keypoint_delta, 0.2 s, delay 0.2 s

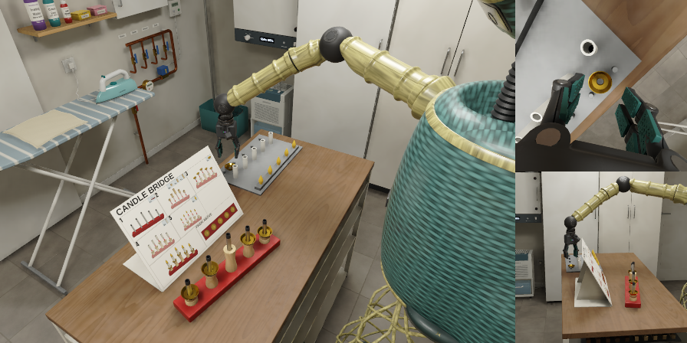R -137 850 1283, 1 100 1, -99 1 11, 62. Base. Camera 947, -1 60 80, 100 1 0

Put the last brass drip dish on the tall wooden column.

R501554498500500502500499498 B500500500
